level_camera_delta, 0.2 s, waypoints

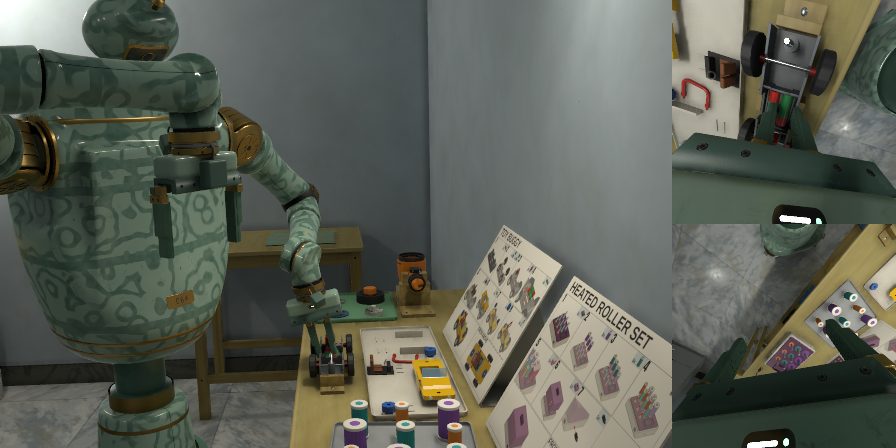R -194 182 941, 0 100 0, 63 0 78, 110. L -42 520 1407, 21 98 -1, -98 21 -1, 21. Base. Camera 569, -1 17 98, 100 4 0

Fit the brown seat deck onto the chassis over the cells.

R500500500 L500500500500500500507 B500500500
